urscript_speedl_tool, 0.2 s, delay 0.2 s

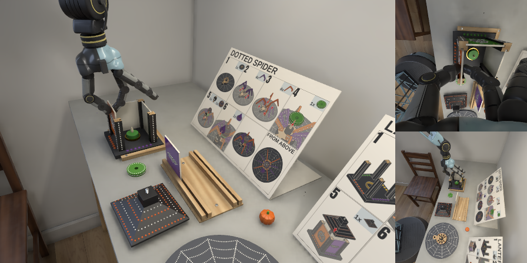R -240 342 695, 8 100 4, 87 -9 48, 0, tips 0 -11 175, 30 125 157, 0 10 176, -30 124 157. Base. Camera 479, 2 52 86, 100 -3 0

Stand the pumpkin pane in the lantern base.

speedl(in_tool([0.002, -0.001, 0.012, 0.00, 0.00, 0.00]), a=5)
rq_move(255)
set_thumb([0.000, 0.000, 0.000])
set_index([0.000, 0.000, 0.000])
set_middle([0.000, 0.000, 0.000])
set_ring([0.000, 0.000, 0.000])
set_base([0.000, 0.000, 0.00])
